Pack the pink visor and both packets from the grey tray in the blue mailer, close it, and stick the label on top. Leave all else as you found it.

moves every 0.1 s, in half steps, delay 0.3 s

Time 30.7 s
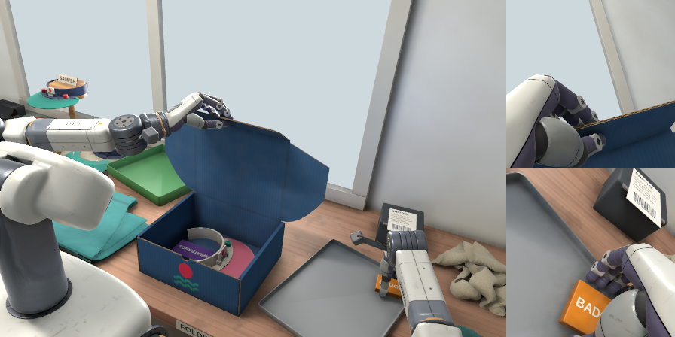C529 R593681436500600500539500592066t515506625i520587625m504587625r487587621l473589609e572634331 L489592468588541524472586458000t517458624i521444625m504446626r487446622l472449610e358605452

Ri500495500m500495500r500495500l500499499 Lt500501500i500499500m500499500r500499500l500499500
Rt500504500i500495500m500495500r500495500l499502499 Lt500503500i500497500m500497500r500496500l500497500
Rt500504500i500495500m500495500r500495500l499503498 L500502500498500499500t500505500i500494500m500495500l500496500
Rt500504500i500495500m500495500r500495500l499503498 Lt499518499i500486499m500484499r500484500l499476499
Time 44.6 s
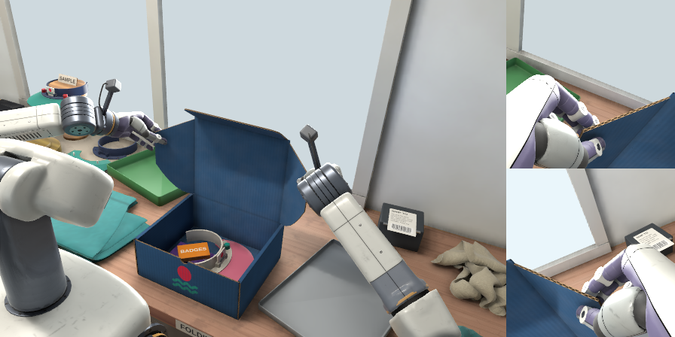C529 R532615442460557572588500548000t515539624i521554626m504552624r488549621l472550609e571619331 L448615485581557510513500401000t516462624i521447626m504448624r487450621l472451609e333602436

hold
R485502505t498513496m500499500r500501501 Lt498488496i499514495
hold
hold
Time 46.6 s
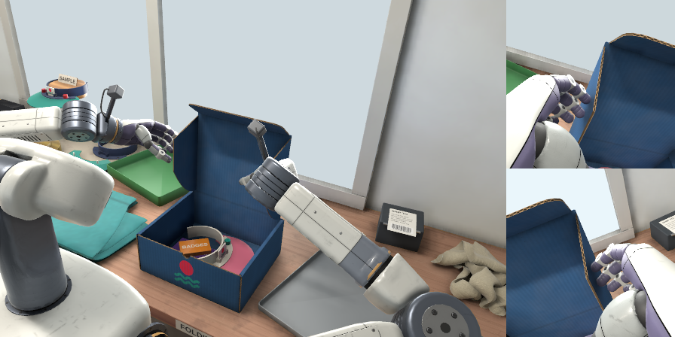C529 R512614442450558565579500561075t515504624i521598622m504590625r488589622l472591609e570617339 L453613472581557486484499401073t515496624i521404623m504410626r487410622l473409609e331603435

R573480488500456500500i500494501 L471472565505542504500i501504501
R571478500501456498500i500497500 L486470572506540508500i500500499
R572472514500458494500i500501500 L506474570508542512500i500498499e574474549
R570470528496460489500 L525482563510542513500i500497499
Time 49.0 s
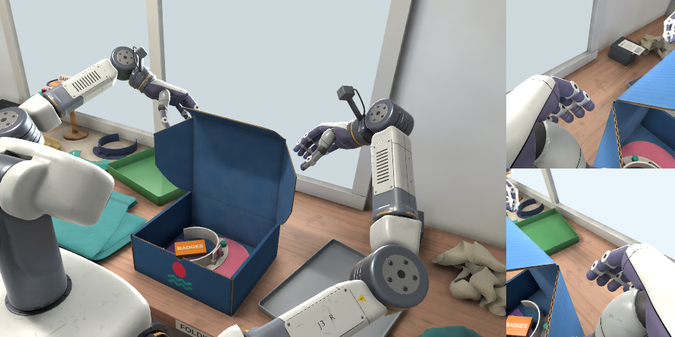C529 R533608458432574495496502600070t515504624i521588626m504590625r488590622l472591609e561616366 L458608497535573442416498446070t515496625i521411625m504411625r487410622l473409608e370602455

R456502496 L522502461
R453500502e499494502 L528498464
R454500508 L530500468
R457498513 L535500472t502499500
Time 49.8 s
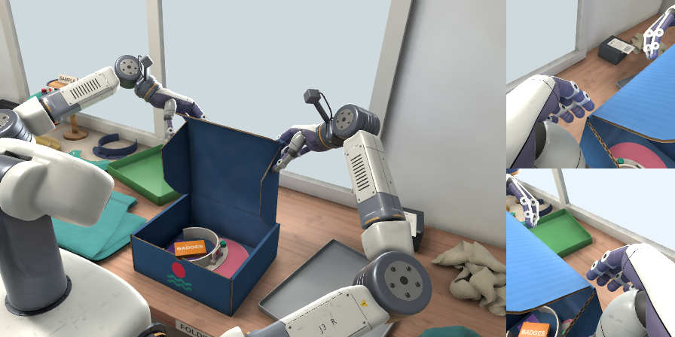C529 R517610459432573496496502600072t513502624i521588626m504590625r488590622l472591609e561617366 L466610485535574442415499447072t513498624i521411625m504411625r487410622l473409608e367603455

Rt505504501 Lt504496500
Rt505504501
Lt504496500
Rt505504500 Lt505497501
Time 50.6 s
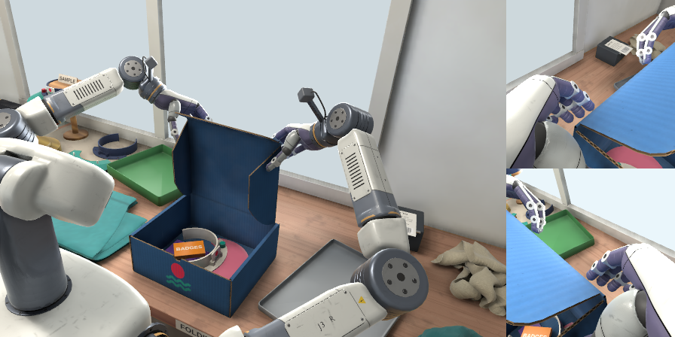C529 R516610459432573496496502600070t515504624i521588626m504590625r488590622l472591609e560617367 L468610485535574442415499447071t515496624i521411625m504411625r487410622l473409608e367603455

R485514469511502493500 L479514472510498495500
R479526456515500492500 L471524460515498492500e431512483
R476532454516500490500 L472532455518500491500t501497501e429514479
R478542455516500490500t500502501 L475540458518500491500t500498501
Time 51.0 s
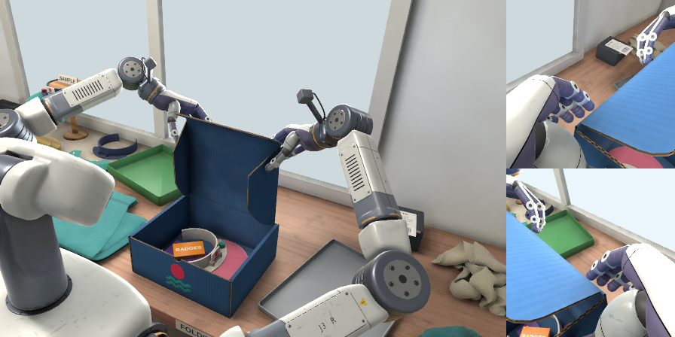C529 R515611457434575498496499600069t517505624i521589626m504590625r488590622l472591609e562618363 L466611483536575444416501447070t517496624i521411625m504411625r487410622l473409608e363604454

R478544458519500490500 L478544458518500491500t498498501
R478544461519500490500t498502501e521522442 L478544461519500490500
R478542461519500490500t498502500e518518442 L480542459519500490500t498498500
R478540461519500490500t498502500 L480540459520500488500
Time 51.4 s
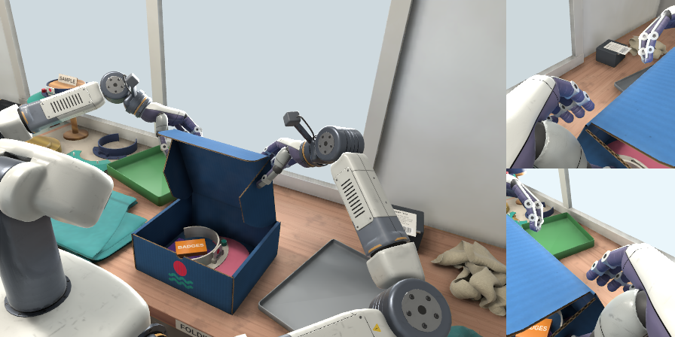C529 R511618448439579507496488599070t518505625i521589626m504590625r488590622l472591609e567623353 L461618474541578453416512447070t518495625i521411625m504411625r487410622l473409608e350607450

R477542459522500490500 L480540459520500488500t499498500
R475550455526500488500 L476550454524500487500t500498500
R472562447527500486500t500502500 L472562447526498485500
R470574446524500487500 L471574444526500485500
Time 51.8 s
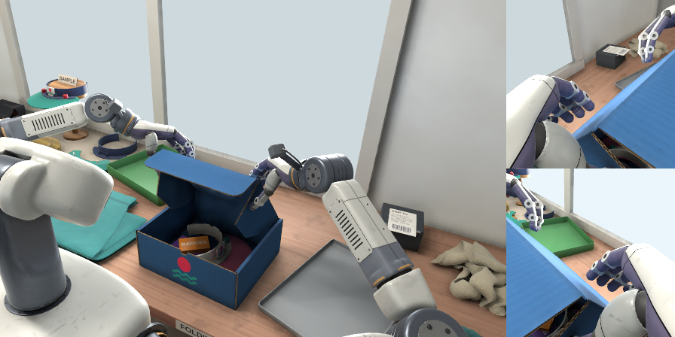C529 R507625441444581518494475597069t515505625i521589626m504590625r488590622l472591609e570627342 L457625467546581464417525450069t515495625i521411625m504411625r487410622l473409608e339612445

R473576451523500488500 L475576450524500487500t502499500
R480568465519500490500t502500500 L481568463519500490500
R488554477514500493500 L489552475514500493500t503500500
R493530489t503500500 L495530488
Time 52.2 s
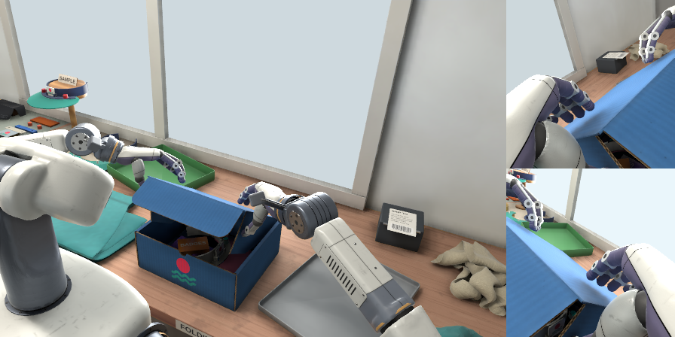C529 R502638432451582531491460591069t513505625i521589626m504590625r488590622l472591609e572632328 L452638458554581478420541456069t513494625i521411625m504411625r487410622l473409608e328620438

R497512497 L498512496501500498500
Rt504501500 Lt503499500
Rt504501500 Lt503499500
hold
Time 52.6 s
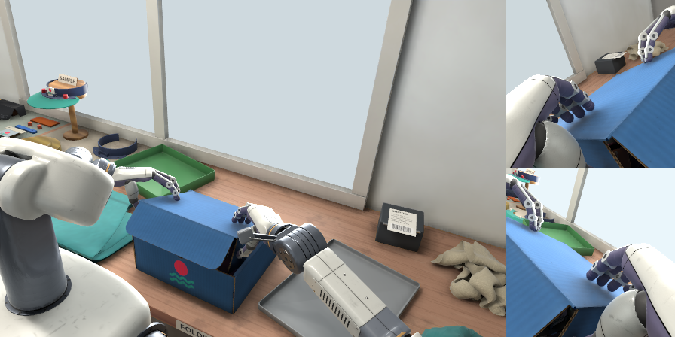C529 R500645429454581536490454588070t513504624i521589626m504590625r488590622l472591609e572635323 L451645455557581483422546458070t514496624i521411625m504411625r487410622l473409608e325623435

Lt503499500
R507496501499500502500t503499501i500503500m500502500r500502500l500502499 L498498506496500502500t504511500i500489500m500489500r500489500l500492497
R520490501493500505500 L489492517492498504500t504519498i500486500m500483500r500484500l500487494
R536472507484502510500t503499500m500501500 L484476531485498508500
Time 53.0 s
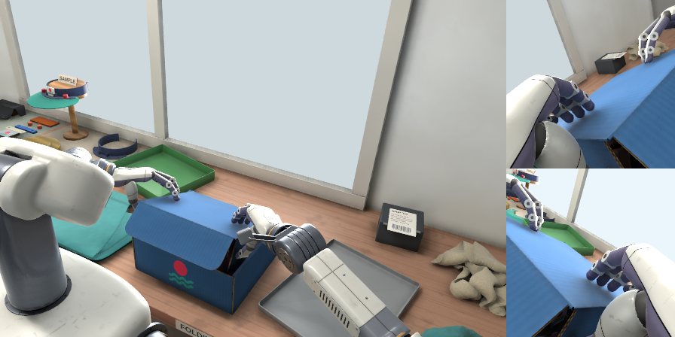C529 R500645429454581536490455588070t515504624i521589626m504590625r488590622l472591609e572635323 L451645455557581483422546458070t514496624i521411625m504411625r487410622l473409608e324623435

R544446516473502514500l500503499e502474520 L485452542476498513500t502512496i500494498r500493499l499493496e514478512
R549426529468500512500t500501500 L491428550473500516500t499503499e532460524
R555422544468496510500t498500500 L499414557476498519500t497498501i500498499e544452532
R552436565475490502500 L502408541489496522500t497496502e546446529
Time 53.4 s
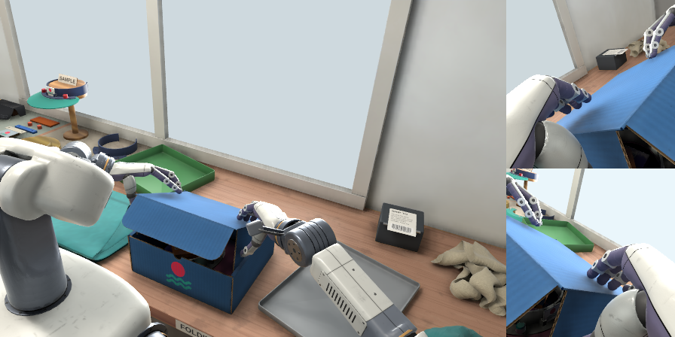C529 R505640429450581529492463592074t518502624i521591626m504592625r488591622l473590609e572633324 L448641459553581476420538454096t518515622i521396625m504394626r487394622l473397603e326622436

R547458590478488495500t498500500 L502396513504492527500e541434517
R530486607483486489500 L508396475515490529500
R511506617486488488500 L523402446521488531500
R491526616488488490500 L544428427521490531500
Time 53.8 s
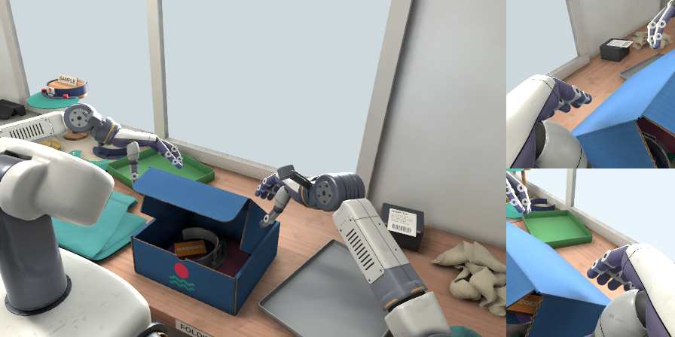C529 R515628440447584511488480597074t516502624i521591626m504591625r488591622l472593608e571627341 L448624466541586469417522449096t515513623i521398626m504394625r487393621l473398604e333612441

R475540613489490491500 L566456419521490531500e577398499
R462548607492492491500 L583482418519490530500e592396497
R450554599492492491500 L591500420518490528500e606398490
R445558592494494492500 L593512424515492526500e614410487
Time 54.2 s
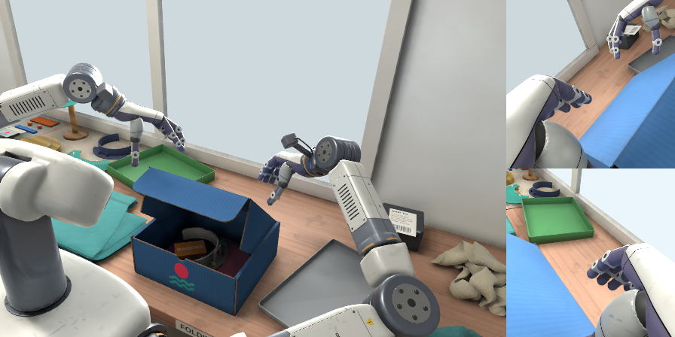C529 R515631461452588498479490597074t515502624i521591626m504591625r488591622l472593608e562625366 L454609455525595483417512445096t515513623i521398626m504394625r487393621l473398604e344594441

R442564590494494492500 L589516429515492523500e615420479
R443566585495496493500 L575514440513494519500e602434476
R445566580497496495500 L554512454511496515500
R456558567498498496500 L532508472505498510500
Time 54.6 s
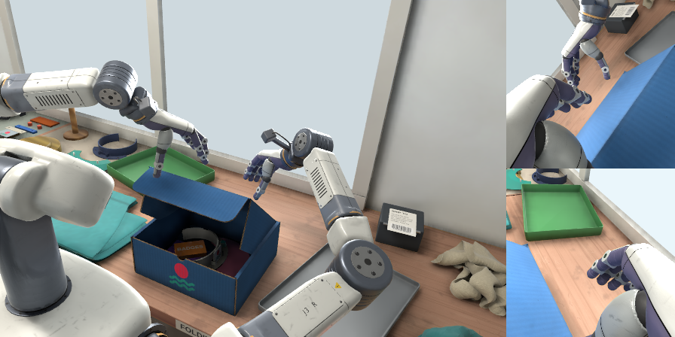C529 R505642479456590491473496596074t515502624i521591626m504591625r488591622l472593608e549625384 L471610441508600495419503441096t515513623i521398626m504394625r487393621l473398604e365576439

R467544551498498496500 L513502488502498504500
R480528533 L504500498
hold
hold
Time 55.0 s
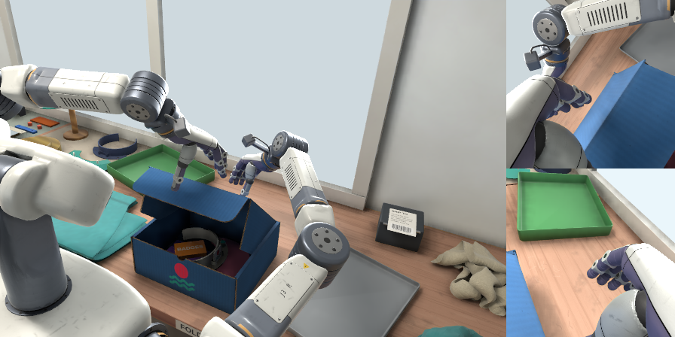C529 R496653492459590487470500596074t515502624i521591626m504591625r488591622l472593608e535627396 L478612435500600500421500439096t515513623i521398626m504394625r487393621l473398604e377570435

hold
R500500500500500500500
hold
hold
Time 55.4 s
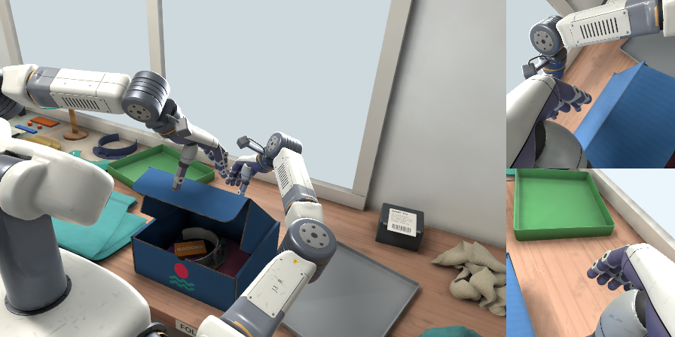C529 R495654494460591488470500595074t515502624i521591626m504591625r488591622l472593608e533628398 L479612435500600500421500439096t515513623i521398626m504394625r487393621l473398604e377570435

hold
hold
R495514493500498500500 L506514502500498500500
R489528485500496500500 L509530505500496500500
R487536478500496500500 L510544506500496500500
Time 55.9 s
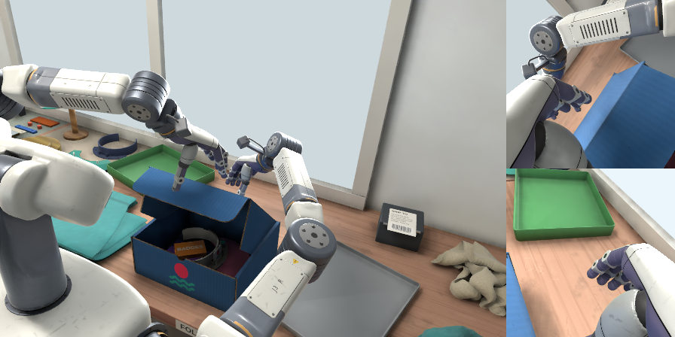C529 R495654494460591487470500595074t515502624i521591626m504591625r488591622l472593608e532628398 L479612435500600500421500439096t515513623i521398626m504394625r487393621l473398604e377570435

R488530477500496500500e526512482 L510548506
R491518482e518506489 L506550505501498498500e506508508
L503550505504498498500e505506504
L502546507510500495500t500498501e502502501
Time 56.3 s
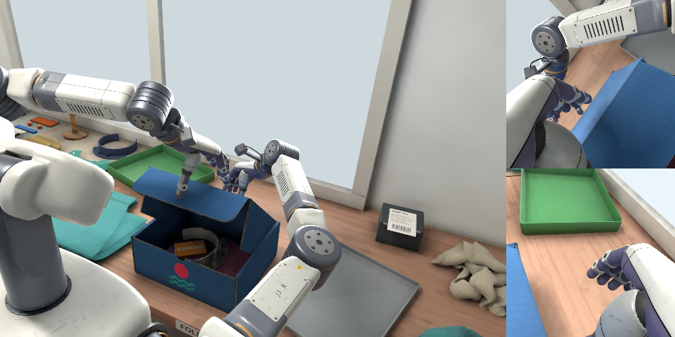C529 R493660491460591487468500595074t515502624i521591626m504591625r488591622l472593608e536631396 L480619436500600500422500437096t515513623i521398626m504394625r487393621l473398604e379571437

L504540508514500493500
Rt502498500 L502534507515500492500t499496501
L500532506516500493500
Rt502497500 L502530504518500491500t499495502
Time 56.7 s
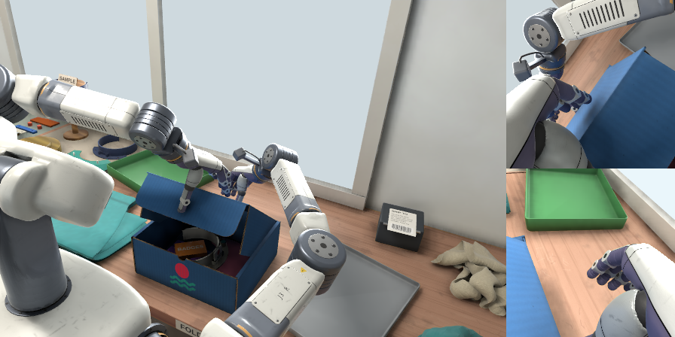C529 R492661490460591486467500595073t514504624i521591626m504591625r488591622l472593608e537631395 L481627437503600505422505437096t516515622i521398626m504394625r487393621l473398604e379571438

L502528501518500491500t498494502
Rt503497500 L498530496516500490500t498494502
Rt503496500 L495534490515502492500t498493502
L493542486516502493500e514496496
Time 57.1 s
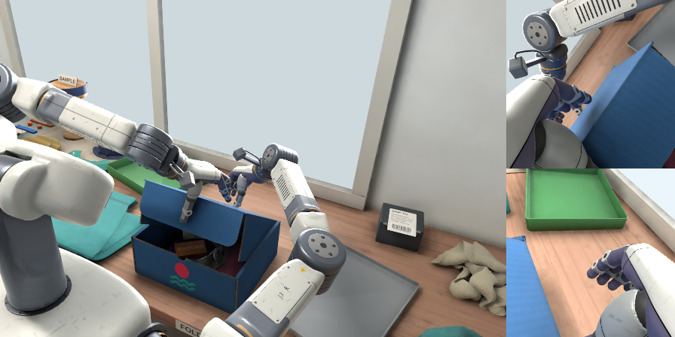C529 R492661490460591486467500594073t514504625i521591626m504591625r488591622l472593608e537631395 L481633438507598516423516438096t516515622i521398626m504394625r487393621l473398604e380571437

L493548486516500493500t498493502e523498498
Rt503495499 L493550486514500493500t498493502e526504504
Rt504495499 L495550488e527512512
L496548492504500498500e527514515
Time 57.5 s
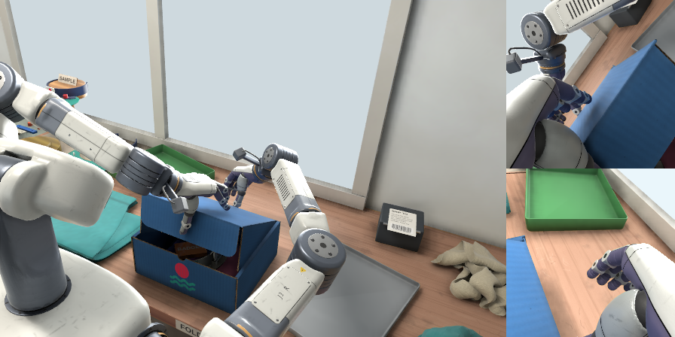C529 R492661490460591486467500594073t514504625i521591626m504591625r488591622l472593608e537631395 L480640436512596526424526440096t515513622i521398626m504394625r487393621l473398603e382570437

L497542495t497494501e524514512
Rt505494500 L498528499t497495501i500496499e515510510
L499516502t497497500i500497499e506506505
Lt498499500e503502503
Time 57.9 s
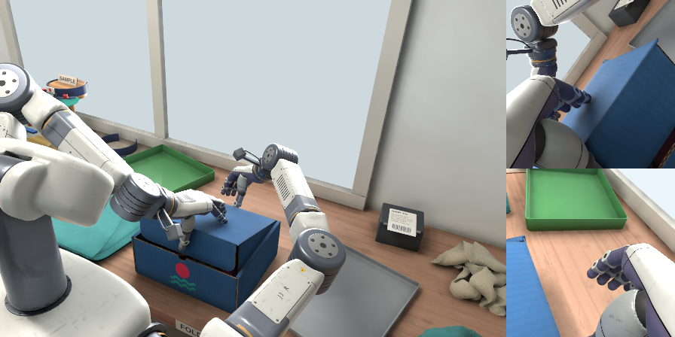C529 R492661490460591486467500594072t514504624i521591626m504591625r488591622l472593608e537631395 L479648433515594530425530442096t515512623i521396625m504394625r487393621l472398603e387572439

L502506504499500502500t497501499i501499500
Rt506493499 L502504504t499501499
Rt506492499 Lt496500499
Lt496498500
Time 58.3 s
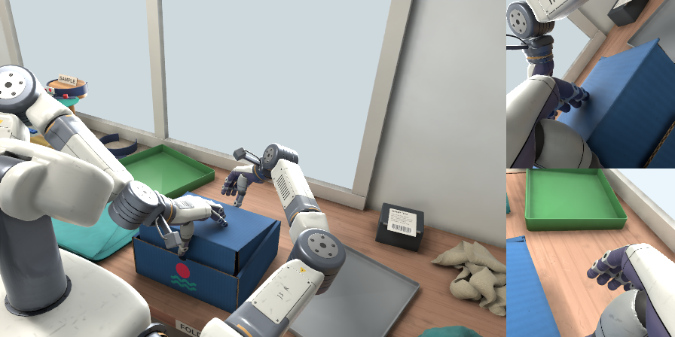C529 R492661490460591486467500594072t514504625i521591626m504591625r488591622l472593608e537631395 L479650433515594530425531442096t515513622i520394624m504394625r487393621l472397603e388573439

Lt498497501i501499500
Rt502509500i500491499m500488499r500489500l500489501 L500500503496498505500t496496501
Rt501511500m500488500 L499498502492496506500t496496501
Rt501511500i500490500m500488500r500489500l500487500 L500498500489496507500t496496501i501500500
Rt500510500i500488500m500488500r500488500l500488500 L501502498488498508500t498497501
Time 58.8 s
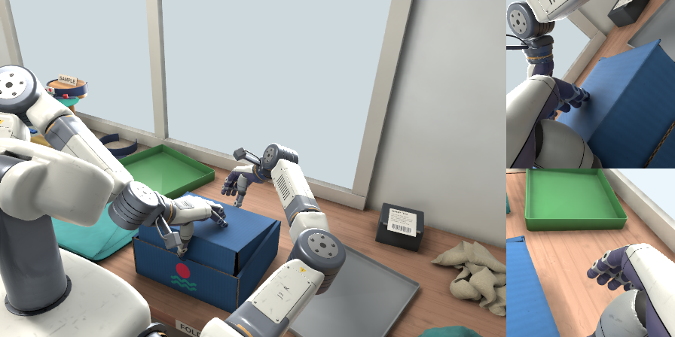C529 R492661490460591486467500594072t514504624i521591626m504591625r488591622l472593608e537631395 L479650433516594530425531442096t517516621i521394624m504394625r487393621l472397603e388573439

R504492508t500510500i500488500m500489500r500488500l500494500 L500504497485500508500t502498501
R509478518t500509500i500490500m500495500r500494499l500494500 L500506500485502508500i502503501
R522466521507506498500t500503500m500497500r500496499 L500508500485502508500t499500501
R535464514516514493500t500503500m500498500 L498508499486500507500t499501500i501503501
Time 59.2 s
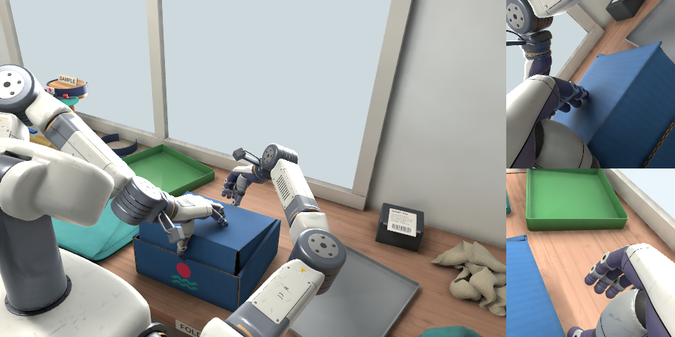C529 R492661490460591486467500594042t515518624i521576625m504573625r488574622l472574609e537631395 L479650433512596524425525438096t513512622i521392623m504393625r487393621l472397603e387573439

R562468498528522489500i500498500r500499500 L501508498486500507500t499501500i500503501
R585478480532524488500t500507498i500496499m500497499 L501508498486500507500t501501500
R604488467532526488500t500502500i500498500m500499500e592502410 L502508501486500507500e497504503
R612496461530524489500i500501500m500501500e586502402 L502510501486500507500
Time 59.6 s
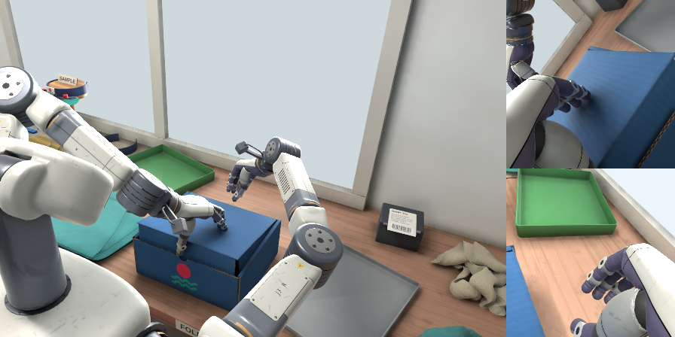C529 R497655493462592494473495596029t515524624i521568626m504568625r488568621l472571609e540628393 L479651432507599515424515437096t514511623i522393624m504393625r487393621l472397603e386574441

R616496457530524489500t500498501 L502510501486500507500i499501500
R617500452532524488500m500501500 L502512501485500508500i499499500
R617502452530526486500 L500510503486500507500
R617504452530526486500 L502510504486500507500
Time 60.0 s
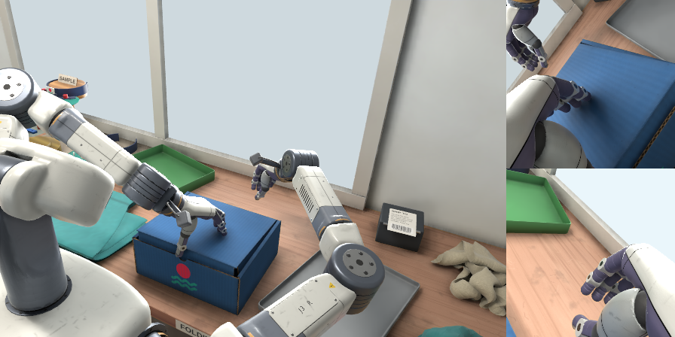C529 R517652488471594520487476596026t515527624i521567625m504568625r488569621l472571609e557629375 L479653432503600506424506436096t515513623i522395624m504394625r487393621l472397603e386576442

R615504454530524489500 L500508503490500505500
R614506455530524489500e531522408 L502506501
R615504454532524488500e524524413
R615502454532526488500e517532418 Lm501501500
